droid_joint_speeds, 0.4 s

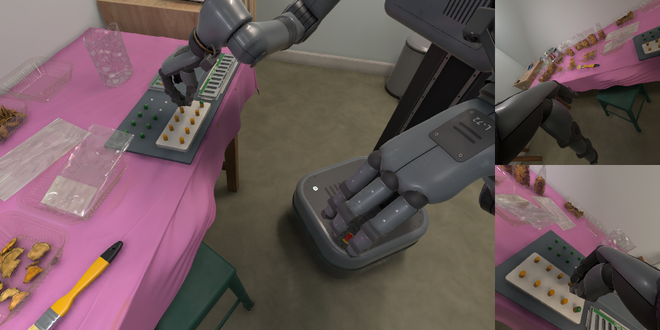R joints 26 21 -33 102 -4 -100 71, 595 -170 800, 1 -1 -100, 81 -59 1, 1, tips 17 38 124, 24 54 124, 6 56 125, -13 40 63. L joints 11 19 3 144 19 -115 17, 449 274 935, 0 0 -100, -100 0 0, 96, tips 17 13 122, 29 -106 123, 6 -107 125, -18 -107 121. Torso joints 556. Camera 652 367 1206, -24 -58 -78, -93 37 1

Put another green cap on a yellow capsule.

[-0.09, -0.02, -0.10, 0.12, -0.07, -0.07, 0.09, 1.00, 0.000, 0.000, 0.000, 0.000, 0.000, 0.000, 0.000, 0.000, 0.000, 0.000, 0.000, 0.000, 0.00, 0.00, 0.00, 0.00, 0.00, 0.00, 0.00, 0.00, 0.000, 0.000, 0.000, 0.000, 0.000, 0.000, 0.000, 0.000, 0.000, 0.000, 0.000, 0.000, 0.000]
